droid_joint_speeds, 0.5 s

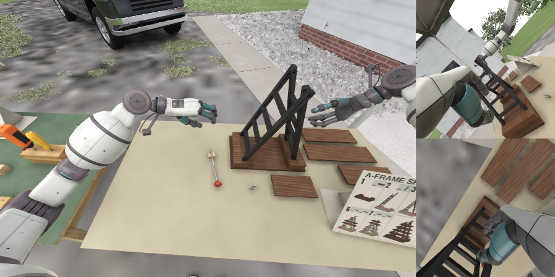R joints 72 67 -51 83 106 -81 94, 708 -433 1026, 1 93 -37, 14 -37 -92, 44, tips 21 25 154, 29 90 155, 6 90 154. L joints 47 41 -29 116 94 -53 -54, 618 43 1044, 30 -52 -80, 1 84 -54, 44, tips 21 -26 153, 30 -90 154, 6 -90 154. Torso joints 507. Base. Head 4 50. Camera 174 4 1472, 64 4 -77, 6 -100 0

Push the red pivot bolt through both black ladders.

[0.00, 0.01, -0.01, -0.01, 0.01, 0.00, -0.01, 0.63, 0.000, 0.000, 0.000, 0.000, 0.000, 0.000, 0.000, 0.000, 0.000, 0.00, 0.01, -0.06, 0.02, -0.09, 0.00, 0.09, 0.65, 0.000, -0.004, 0.000, 0.000, 0.000, 0.000, 0.000, 0.000, 0.000, 0.000, 0.000, 0.000, 0.000, 0.00, 0.00]
